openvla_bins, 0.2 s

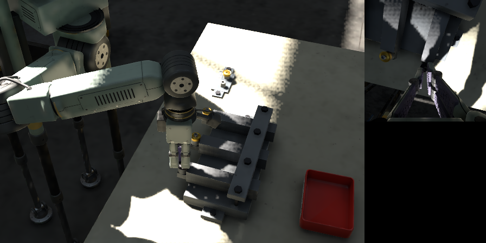R -5 84 1066, 0 71 70, -5 70 -71, 8. Base. Camera 895, 0 -72 -70

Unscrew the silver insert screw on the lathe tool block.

128 130 126 128 63 65 0 128 128 128
